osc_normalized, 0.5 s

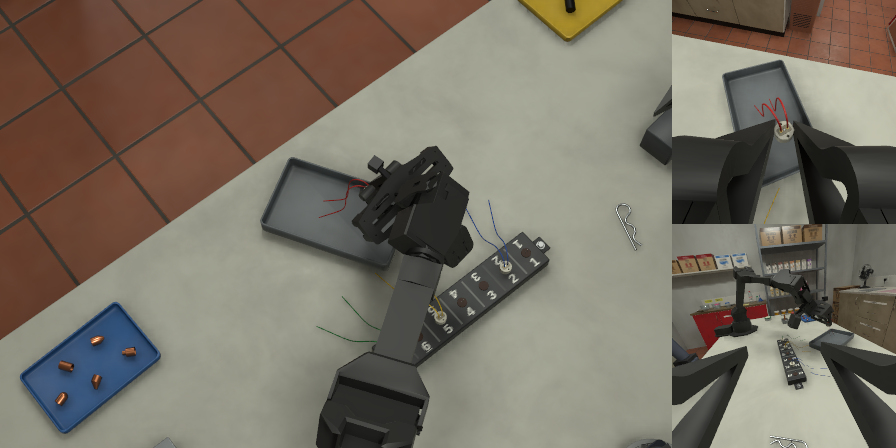R 312 -259 221, 9 99 -11, 99 -10 -6, 66. L 512 79 110, 60 12 -79, 21 -98 1, 16. Camera -30 436 1385, 38 -20 -90, -56 -83 -4

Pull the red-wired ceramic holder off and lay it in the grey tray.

[0.000, 0.000, 0.000, 0.000, 0.000, 0.000, -1.00, -0.032, -0.042, -0.462, 0.003, -0.002, -0.001, 0.82]
